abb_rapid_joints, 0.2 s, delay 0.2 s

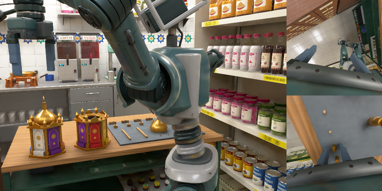R joints 71 120 -125 90 105 -39 -79, 46 -646 32, 0 0 -100, 61 -79 0, 34. L joints 9 124 20 109 133 -102 28, 305 359 484, 0 0 -100, 0 -100 0, 110. Torso joints 439. Base. Camera -164 897 538, 31 -93 -19, -95 -32 -1
T_ROB_R: MoveAbsJ [70.9,120.2,-125.2,89.9,105.3,-39.3,-78.6], vmax, fine, tool0;
T_ROB_R: g_MoveTo 33.7;
T_ROB_L: MoveAbsJ [8.8,124.4,19.8,109.3,132.9,-102.1,27.7], vmax, fine, tool0;
T_ROB_L: g_MoveTo 110.0;
Set_torso [439.1];
Set_base [0.0,0.0,0.0];

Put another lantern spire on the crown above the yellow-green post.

T_ROB_R: MoveAbsJ [71.3,119.7,-126.1,89.5,105.4,-38.7,-78.6], vmax, fine, tool0;
Set_base [-0.1,-0.3,0.0];
